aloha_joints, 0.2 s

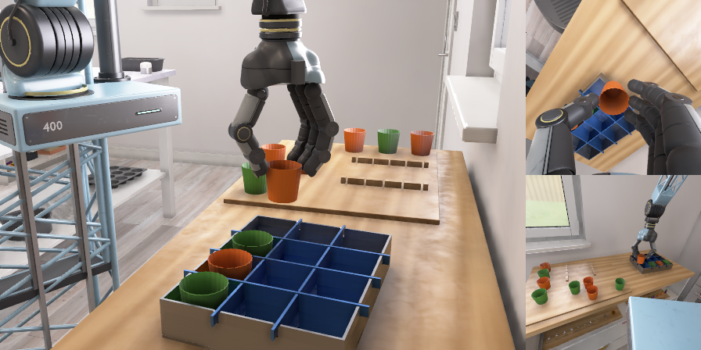R joints -13 21 -2 122 4 38 -59, 584 109 143, 0 3 -100, 40 92 3, 49, tips 0 -36 176, 30 32 178, 0 36 178, -30 32 178. Torso joints 544. Camera 1111 -466 356, -67 68 -29, 71 70 0
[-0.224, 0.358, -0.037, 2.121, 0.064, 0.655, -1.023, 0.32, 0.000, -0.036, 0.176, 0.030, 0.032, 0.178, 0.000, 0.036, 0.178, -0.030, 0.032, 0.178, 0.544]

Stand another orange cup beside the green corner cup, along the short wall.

[-0.145, 0.398, -0.046, 2.060, 0.061, 0.674, -1.107, 0.23, 0.000, -0.033, 0.175, 0.030, 0.033, 0.178, 0.000, 0.032, 0.178, -0.030, 0.032, 0.178, 0.544]
